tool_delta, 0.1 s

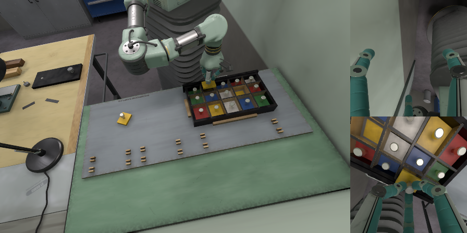R 99 563 535, 0 100 0, -99 0 -17, 15, tips 0 -14 146, 14 8 146, -14 9 146. L 258 326 871, 23 91 33, -69 39 -61, 142, tips 0 82 147, 71 -41 147, -71 -41 147. Base. Camera 679, -9 85 52, 99 11 0

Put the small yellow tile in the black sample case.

R500500500500501500485t500510495i487492493m512493494 L500500500500500500500
